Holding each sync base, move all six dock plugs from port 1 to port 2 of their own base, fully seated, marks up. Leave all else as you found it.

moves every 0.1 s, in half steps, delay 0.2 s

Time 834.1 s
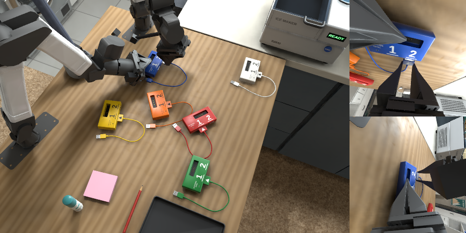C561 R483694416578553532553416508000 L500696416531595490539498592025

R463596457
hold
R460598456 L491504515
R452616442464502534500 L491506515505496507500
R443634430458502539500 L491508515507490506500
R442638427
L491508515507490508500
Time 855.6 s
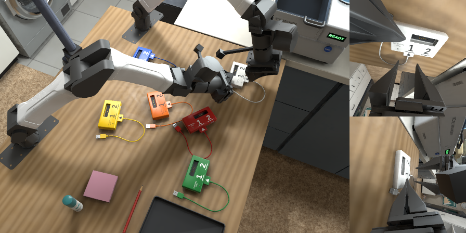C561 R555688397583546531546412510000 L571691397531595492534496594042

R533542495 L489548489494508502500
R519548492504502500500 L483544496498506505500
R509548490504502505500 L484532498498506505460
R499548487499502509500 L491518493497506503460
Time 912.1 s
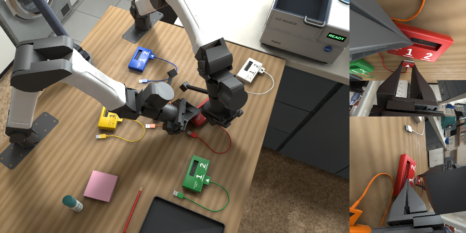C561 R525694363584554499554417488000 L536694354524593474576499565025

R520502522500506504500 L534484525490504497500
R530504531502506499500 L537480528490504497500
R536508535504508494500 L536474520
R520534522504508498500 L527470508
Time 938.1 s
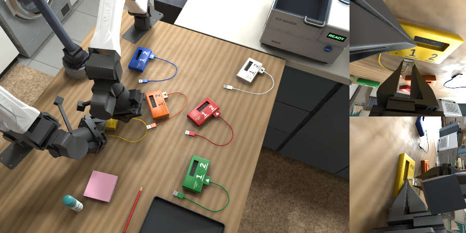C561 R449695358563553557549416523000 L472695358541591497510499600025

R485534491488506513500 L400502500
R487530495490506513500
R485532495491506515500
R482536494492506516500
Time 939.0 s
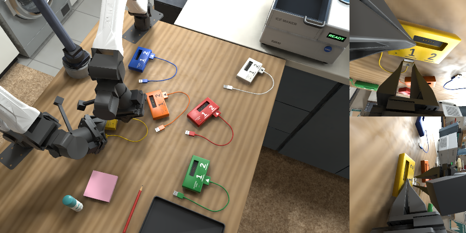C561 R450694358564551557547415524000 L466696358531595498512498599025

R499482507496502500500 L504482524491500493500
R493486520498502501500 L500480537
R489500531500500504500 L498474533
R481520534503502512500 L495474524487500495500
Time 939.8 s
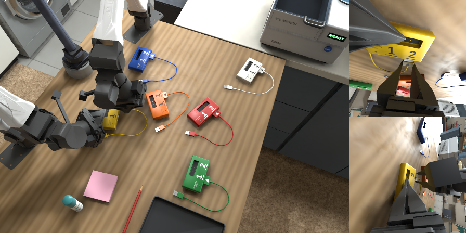C561 R448693364562552559548416525000 L466695367533594498513497599025

R498530490490508508500
R494536485487508512500
R492538486486508514500
hold
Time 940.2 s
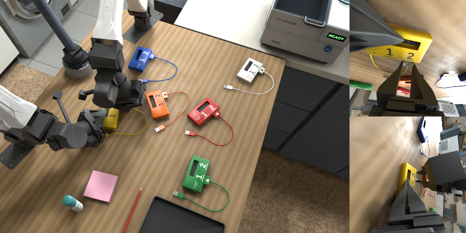C561 R448694364562552558548416524000 L466696368533594498513498599025

hold
R487542484485510517500 L489476489489500505500
R484548481484512519500 L481474486487500512500
R483550479482512520500 L479472485488500513500
L479474485
L473476487491502515500
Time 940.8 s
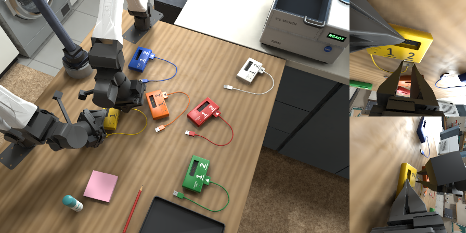C561 R449694363562552558548416524000 L466695367533594497513498599025

R484548481 L469476487491502515500
R487540484485510517500 L467476488
R492534486487508512500 L469476487491502515500
R492532486
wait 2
R480556478480512521500 L465494499502502514500
R468576470474516532500 L459508510508502514500
R457594464467520540500 L451498512503508514500
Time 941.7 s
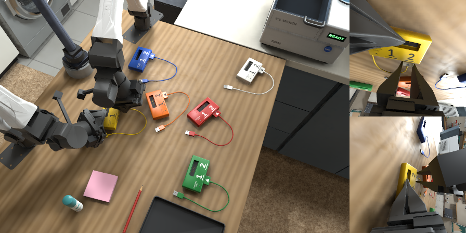C561 R449694363562552558548416524000 L464695367530595497513499599025

R447604459464520545500 L446490511499514513500
R439616451458522550500 L433496510502510521500
R439624441450526553500 L411504510508508531500
R454624424442532549500 L371494516506514547500
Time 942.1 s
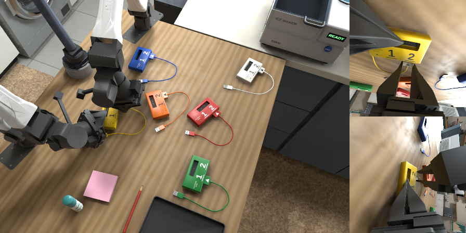C561 R449695363563554557549417525000 L464695368530595498514498599025

R472622406433538543500 L327482521503522561500
R489616394428544536500 L294482526508524577500
R501610385426546530500 L271482531514522587500
R502608384426548530500 L270478534512524588500
R500606390430546531500 L291474527507524579500
R483600421447536535500 L360484512502518553500
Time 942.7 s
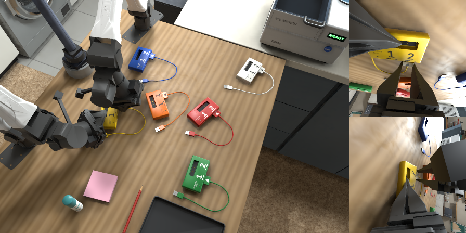C561 R449695362563555555549417526000 L462695369528596499515497599025

R466590453466524538500 L436492496496508523500
R470564475482514529500 L481494490496504506500
R479538491493508520500 L512492487493500494500
R482532492494506518500 L514492488495500493500
R482534492494506518500 L513490488
L511490489
L509492490496502495500
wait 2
R475554482486512525500 L485492521503494501500
R468572474479516532500 L468494550509486505500
R457588468473518539500 L457506559521484513500
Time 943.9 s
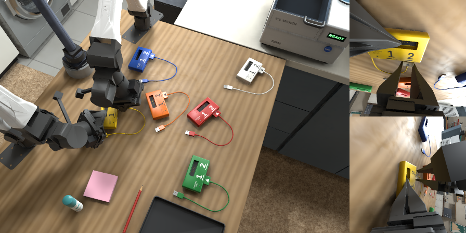C561 R449694363563553557548416525000 L464696368530595498514497599025

R448602463467522546500 L447512556525488520500
R442614454460524549500 L437502532514494523500
R441622444454528551500 L418490510499498529500
R453622428446534548500 L374488493494504548500
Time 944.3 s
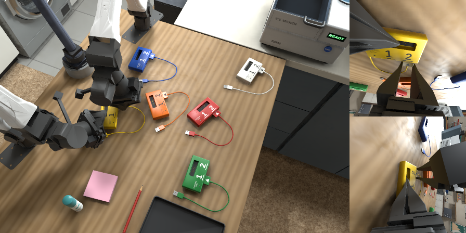C561 R448695363562554557549417526000 L463696371530595502508496600025

R471620413438538543500 L327488484493510568500
R486614402435544537500 L295476485491516579500
R500608394431546532500 L271464485488518587500
R504606393430546531500 L268466487490518591500
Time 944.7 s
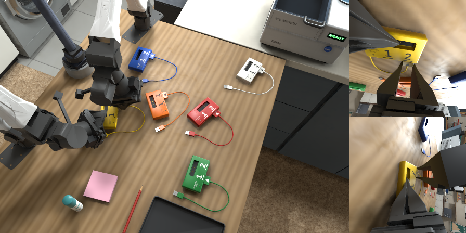C561 R448695362562555556550417526000 L462695371529596502506496600025

R500606399435544531500 L282470485492516585500
R482598425449534534500 L354480482491510558500
R467586457465522536500 L431490479492502527500
R472560479481514527500 L477492481490498508500
R478536494493508520500 L507492484492494497500
R481532497494506518500 L510492487493494494500
L508492488
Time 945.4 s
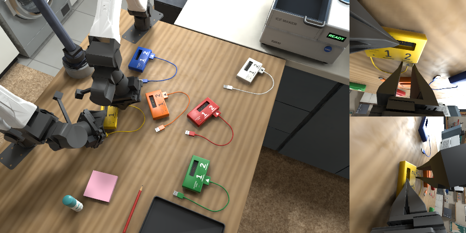C561 R449695363563554556549417526000 L462696370529596502506496600025

hold
hold
R486532493493508516500 L504498483493496494500
R490528491 L502502480493496492500
R490528491493508514500 L504504477492496490500
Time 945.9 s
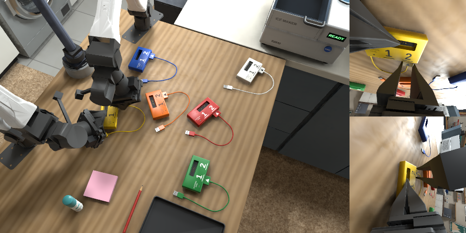C561 R448694363562553557548416526000 L463696370531595502505497600025

L503504475492496490500
L501504476492496490500
hold
hold
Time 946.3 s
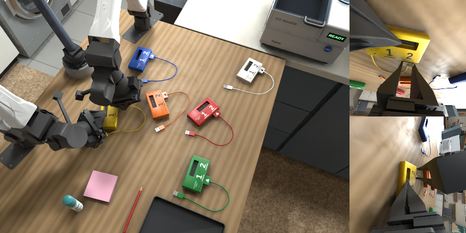C561 R448694363562553557548416526000 L463696370533595501503498600025

hold
hold
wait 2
R486538486490510517500 L484498487495502504500
R482548482485514521500 L470494491496502512500
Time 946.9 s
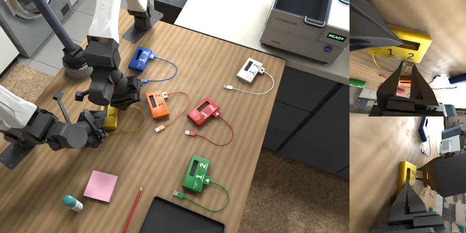C561 R448694363562553557548416526000 L463695369534594500502499600025

R476560478483516527500 L462502475495504519500
R467574472479516532500 L455506458490502523500
R459588467473520539500 L450494451479502524500
R450602462467522546500 L444482452472504522500
R444612454460524549500 L433490463482506529500
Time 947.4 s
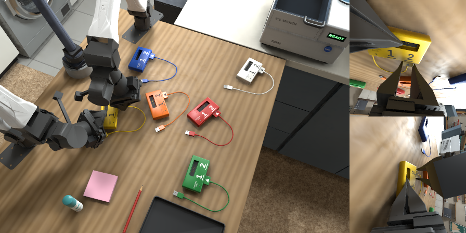C561 R448695363562554557549416526000 L462696369532595501503498600025

R444620443454528551500 L413498473493508540500
R457622427446534548500 L371486481492514553500
R474620411439540542500 L328470486489518567500
R490614401435544535500 L295468489492522581500
R504608393432546530500 L271468490497524592500
R505606392 L276464490493524589500
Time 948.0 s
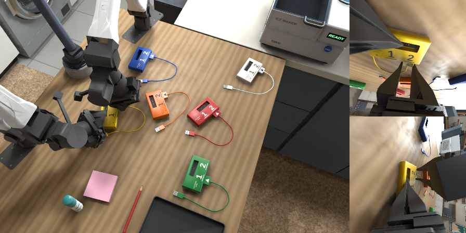C561 R448695363562555556550417526000 L461695369530595501503498600025

R503606397435544531500 L291464491490522582500
R482600425449534534500 L359476488492514555500
R467588455465524536500 L435488490493506525500
R470560475481514527500 L479492491496502506500
R478536489492508518500 L510492494498500494500
R479532491494506518500 L514492497497500493500
R479534491 L512492497
R479534491
hold
R477536492 L507492497498500494500
R469544493493508525500 L519492499499498492500
R461550494494508528500 L530490501499498487500
R459550495 L533490502498498486500
R462548496494506528500 L527490502499498487500
R475530497497504519500 L511492500500500494500
R487512499500502511500 L496492500497500499500
R491510499501502508500 L493492499498502501500
R491510499 L493494499
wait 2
R497494497500502504500 L497494499498500501517
R500478496500500500500 L497488499
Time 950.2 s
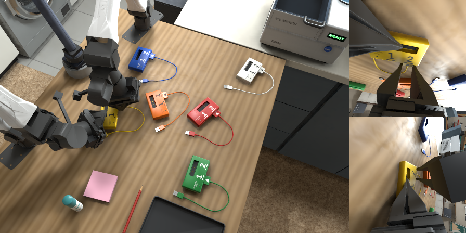C561 R448694363563553557548416525000 L461696369530595501503498600025

R496460491501498497500 L498462496494500500500
R496442480500498494500 L504434494490498502500
R498418458484500493500 L523424499481492508500
R492400438469500498500 L547418498471486514500
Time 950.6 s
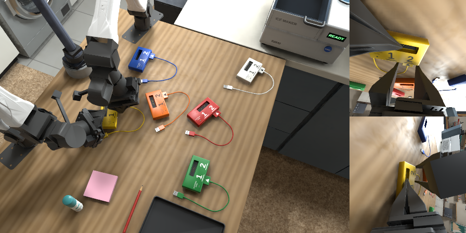C561 R448692362563553557548416525000 L461696369530595501503498600042

R490392422457498505500 L574424485463480515500
R488400408451496513500 L599448472464476517500
R490428396451494522500 L608480441467480514500
R493450388453492528540 L603502413469486513460
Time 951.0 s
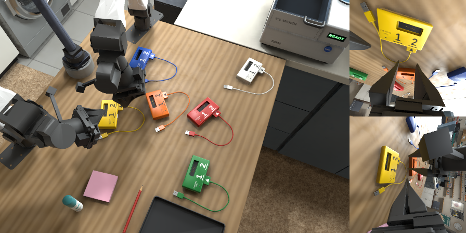C561 R452675352570554547541416536000 L468686369527596493495508600042

R504468382456490529540 L596504398470490510460
R515472377455488527537 L593504390471492510472
R527474370453486523500 L594502382471492508500
R535478365453484522500 L595500383468492507500
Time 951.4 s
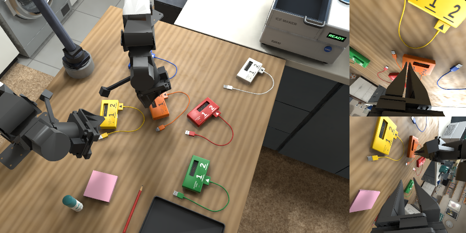C561 R456664335566567534546428552039 L485685361524596485483519597000

R542484360453484522500 L596502385470492506500
R549492357453482523500 L596506385470492506500
R558498362452480526500 L593508384470490506500
R567504369451476529500 L590508383470486506500
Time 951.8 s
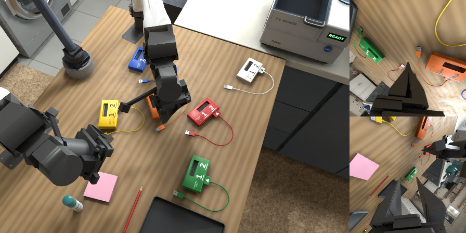C561 R464658316560577523547443568042 L499685346523594475476531592000

R571512374448474532500 L585508381470486506500
R571518382446470537500 L578508379467484505500
R565526411446468544500 L561514384466482501500
R550530438448468547500 L541522395469482498500
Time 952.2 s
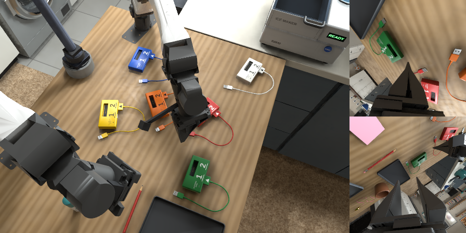C561 R478656296552585509544464582042 L512685331524590465469542586000

R526532470456472546500 L518522417473482498500
R501530491467478541500 L505514438475484497500
R482522499479486532500 L500506457
R476514495
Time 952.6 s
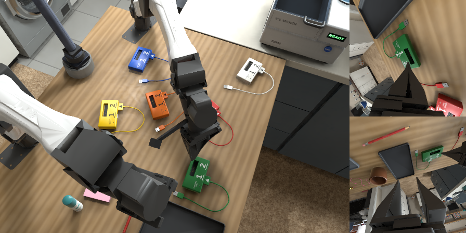C561 R490658286540592495536490593042 L518687318527585456464552578000

L495508483
R487508490494496511500
hold
hold
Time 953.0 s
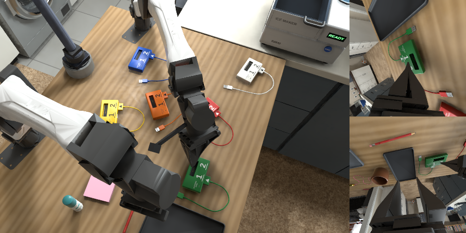C561 R488659287532594491533498594042 L517686314529582451462557573000

hold
L511534491496496502500
L518556486495496504500
L517580493499496507500
L508602503504496509500
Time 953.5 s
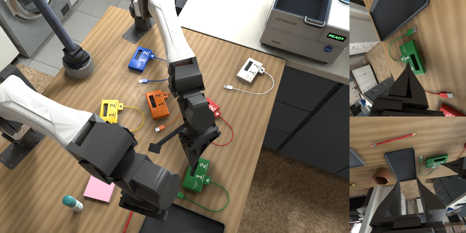C561 R488659287531594490533499595042 L517686314529581450462558572000

L501622523515498511500
L494620537522498512500
L472574533519502510500
L449528528513504505500
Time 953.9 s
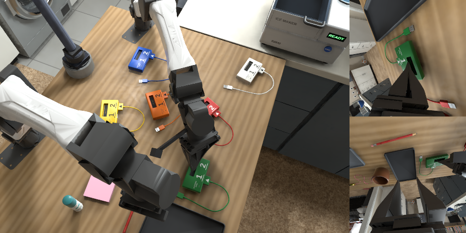C561 R488659287531594490533499595042 L518694314529582451461557572000

L428520530512506504500
L414518537
L393518539
L384518539
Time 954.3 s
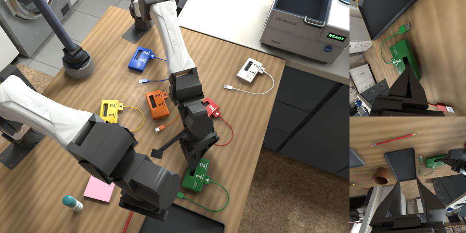C561 R488659287531594490533499595042 L517695314529582451460557572000

L392520538514504503500
L403520538
L417520536
L435516531512502502500
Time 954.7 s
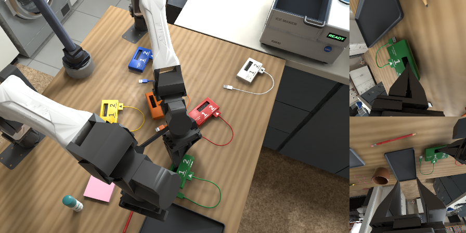C561 R488659287531594490533499595042 L504695317528583451462556574000

L458504519504500500500
L480484508499498498500
L499448498493500499500
L514412492488502498500
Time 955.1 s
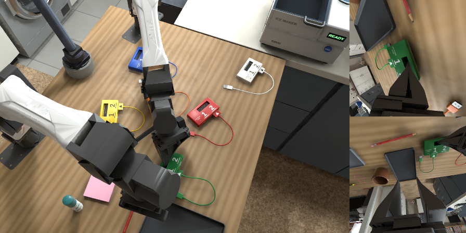C561 R488659287531594490533499595042 L497695318528583452462556573000

L516388491487502499500
L516370491
L510374487
L508394493
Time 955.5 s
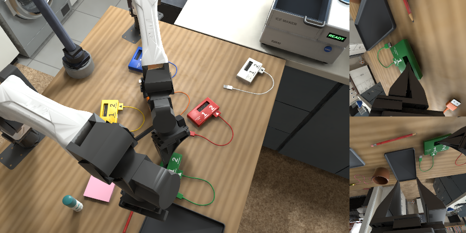C561 R488659287531594490533499595042 L499693318529583452461556573000

hold
R496510495
hold
hold
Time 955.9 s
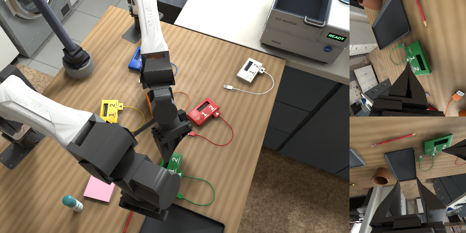C561 R488659287531594490533499595042 L500682316530580448461560570000

hold
hold
R511504511499500507500 L499458498489504494500
R527502528500502506500 L496458500479504487500
R554508558 L494460500470504480500
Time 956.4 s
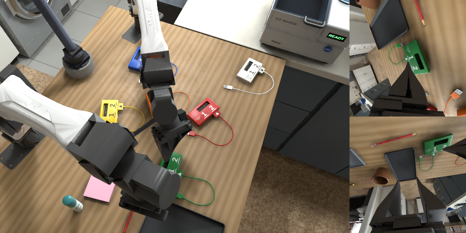C561 R488659287531594490533499595042 L499683317530581449461559571000

R574524586500502506500 L494462500459504474500
R584556604500502506500 L499458492450504468500
R587580607500502506500 L497452482443504467500
R581588592497506499500 L498446475438504465500
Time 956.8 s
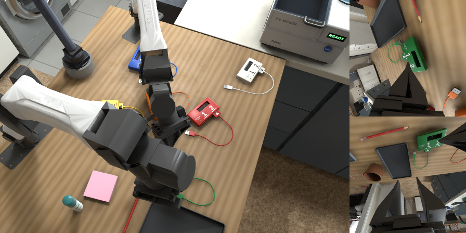C561 R496658293533594490530500595042 L498685321532576444465564568000

R580586569495508489500 L502446473434504466500
R568596544495510487500 L504472477441504468500
R559600523 L505500481449502471500
R552578505 L503506481460502475500
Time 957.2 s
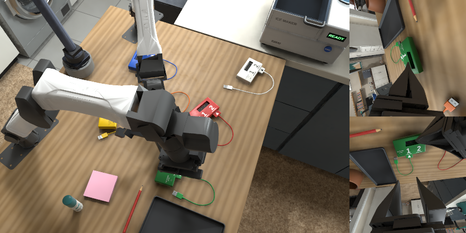C561 R506669309531595492527499596042 L497690322538562431474579556000

R545556493493508483500 L501512482468500481500
R537534489
L497516497489500489500
L497510499
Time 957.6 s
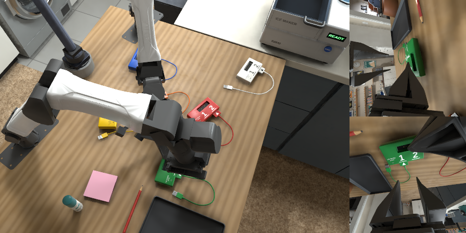C561 R510681312533594491529499596042 L498690320542545421482589541000

hold
hold
hold
hold
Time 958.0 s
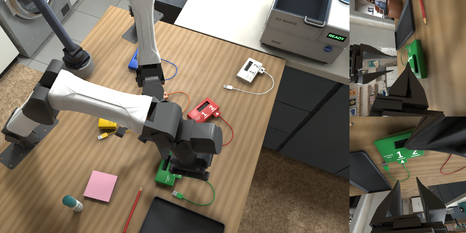C561 R513682312536593490529499596042 L498689319543540419484592537000

hold
R492526497495504515500 L496510502501500497500
R481544497495506530500 L497492499497500499500
R481566495496506532500 L498488496
R481584497497506529500
R472578501498504527500
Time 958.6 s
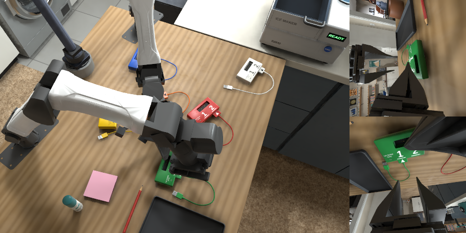C561 R513682311535593489530500596042 L498688319543539419484592536000

hold
hold
hold
hold
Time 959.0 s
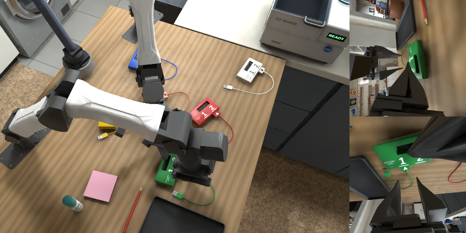C561 R512690310527596488530503595042 L498688319543539419484592536000

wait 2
R496512500502498495500 L510498483493496499500
R502502499506494482500 L523506471490494497500
R497510499507494480500 L526522468490492497500
R501500502506492478500 L524536469493494499500
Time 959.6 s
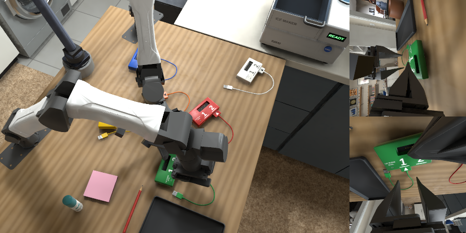C561 R512691310526596488531503595042 L498688319543539419484592536000

R514490497504494479500 L518542482497494499500
R513498495503494486460 L517536493502494499500
R509502496503496492460 L512538504508496499500
R506500498502496495465 L510548513515496500500
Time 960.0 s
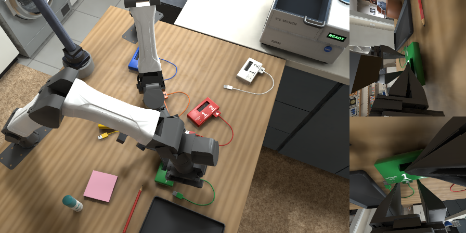C561 R508696311528596492529500596042 L499693316544539419484592535000

L504568526524498501500
L503586538533498502500
L501590540535498501500
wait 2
R563468479494500470500 L475704623581506508500
R620434462485502443500 L444804702625516516500
R677392447478504414500 L412854754650526523500
R708366439474504398500 L390880787665532528500
R644412456482502436500 L418864774656524523500
R527474487498500494500 L451822734636514516500
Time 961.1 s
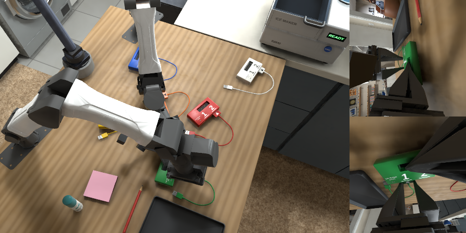C561 R509697311530595492529499596025 L498696317542541419484591538000

R427526512510500541500 L479730654593506510500
R382566522514500561500 L500636578552500505500
R390572521513500557500 L505600554536500503500
R423556512510500541500 L500584543531500502500
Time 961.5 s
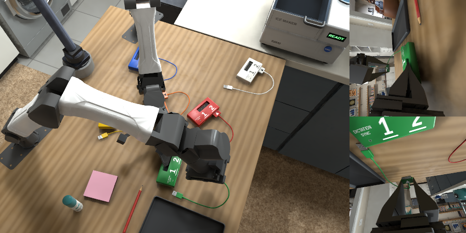C561 R525686306552584486529498596025 L497697317542543420484590540000

R453536506 L497588545531500502500
L496592547
hold
L496594547
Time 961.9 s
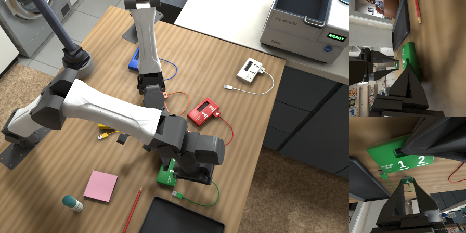C561 R514693309534594491529499596025 L499695316543540419484591537000

R489520500 L496582543531502502500
R499518507499500507500 L496524523515502500500
R508516519499502507500 L499464507499500498500
R512522534 L510446520494500496500
R513528547497500508500 L522444538490500497500
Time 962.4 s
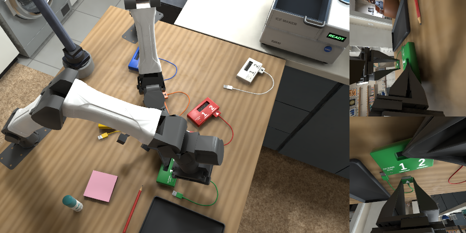C561 R513693310532594491529499596025 L499695316543540419484592537000

R508540557 L534452551
R505548554 L541472552490498497500
R509538537497502503500 L534512540495498498500
R514526518498504501500 L516544528502500499500
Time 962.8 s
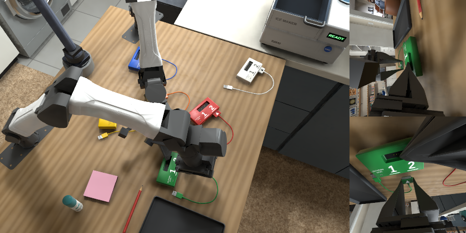C561 R515694316532594491527500596025 L501692322544540420483592536000

R515520505497506499500 L499552518506502500500
R513518499 L494560518513502501500
L495582530525500503500
L493596542534500503500
